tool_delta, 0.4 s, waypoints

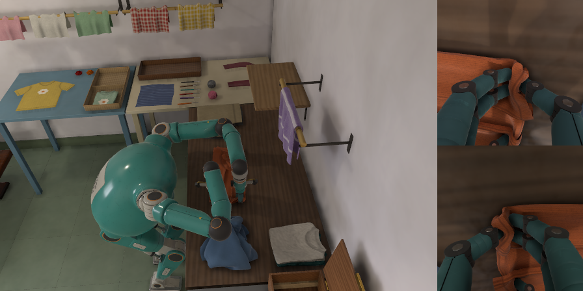R -85 1371 1137, 0 99 11, 0 -11 99, 0, tips 0 -12 146, 12 6 147, -12 5 147. L 38 1371 1141, 0 100 9, 1 9 -100, 4, tips 0 17 146, 12 -5 146, -12 -5 146. Base. Camera 2170, -3 67 74, 100 5 0

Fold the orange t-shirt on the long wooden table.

R500500499501501500499t500516492i500487494m500488495 L501499499500500500496t500483493i500512494m500512495 B500500500
